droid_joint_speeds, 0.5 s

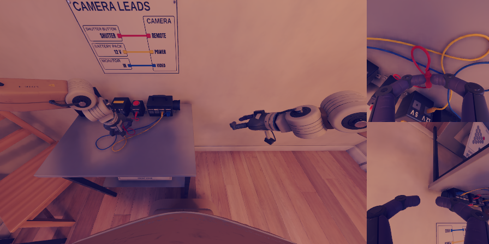R joints 66 62 -65 129 -56 -31 19, 450 -232 155, 61 35 -71, -50 86 0, 24, tips 0 -21 130, 0 20 131. L joints 99 37 -119 96 -55 -15 100, 486 302 47, 33 3 -94, -65 73 -21, 5, tips 0 12 129, 0 -10 130. Torso joints 430. Base. Head 0 50. Camera 105 -1 564, 64 0 -77, 0 -100 0

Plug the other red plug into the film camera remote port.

[0.01, 0.00, 0.00, 0.00, -0.01, 0.00, 0.01, 0.80, 0.000, 0.000, 0.000, 0.000, 0.000, 0.000, -0.10, -0.33, -0.05, -0.50, 0.57, 0.45, -1.19, 1.00, 0.000, 0.000, 0.000, 0.000, 0.000, 0.000, -0.002, 0.000, 0.000, 0.000, 0.00, 0.00]
